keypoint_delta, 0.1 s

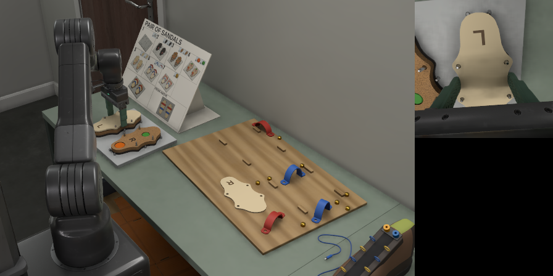R -325 1022 1667, 0 100 1, -63 -1 78, 79. Base. Camera 1071, 0 55 83, 100 1 0

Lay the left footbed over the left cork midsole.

R499503500510499490494500510 B500500500
